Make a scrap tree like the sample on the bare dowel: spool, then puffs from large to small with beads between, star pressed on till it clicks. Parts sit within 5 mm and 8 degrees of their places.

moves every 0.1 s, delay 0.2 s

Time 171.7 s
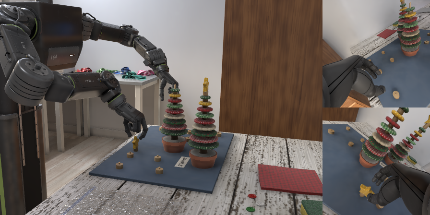C512 R483584527503599513596500473028t513519604i520560605m505560606r492534556l482533551e422530461 L510565596484594470411500546026t512480605i520442606m505441606r492466556l482467550e460502682

R499503500t500504500i500495500m500494499
R499502500t500504500i500495500
Rt500504500i500495500m500495500
Rt500504500i500495500m500496500
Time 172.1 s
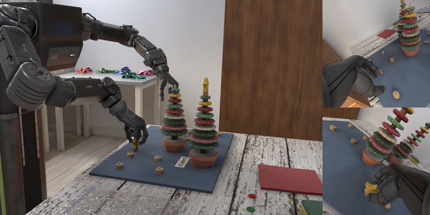C512 R484588528503599513596500473023t513521604i520557605m505557605r492534556l482533551e422532463 L510565596484594470411500546026t512480605i520442606m505441606r492466556l482467550e460502682

Ri500495500m500496500
Rt500504500i500495500m500495500
Rt500504500i500495500m500496500
Rt500504500i500494500m500495500
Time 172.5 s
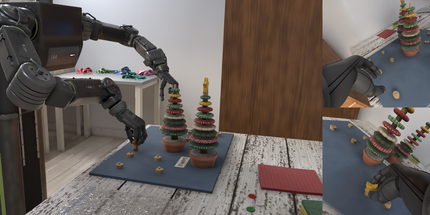C512 R484588528503599513596500473013t513526604i520551605m505551605r492534556l482533551e422532463 L510565596484594470411500546026t512480605i520442606m505441606r492466556l482467550e460502682

Rt500505499i499497499m500498499r500500499l500500499
Rt501515495i498494497m499494497r500500498l500500498
Rt503525489i497490495m499490494r500500497l501500498
Rt503526488i498488495m499489494l501500498
